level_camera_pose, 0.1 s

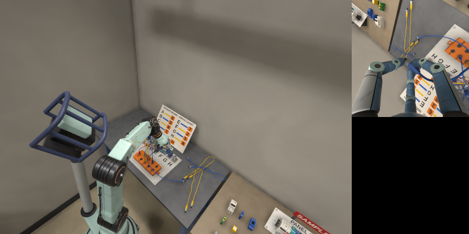R 19 847 672, 49 87 -7, -62 41 67, 18, tips 0 -23 146, 13 6 146, -12 8 147. Base. Camera 1191, 5 64 77, 100 -7 0
R505712418549587493438541567018t500500500i500500500m500500500 B500500500

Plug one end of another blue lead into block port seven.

R498722422532594492424531557003t500501500i491499497m508497497
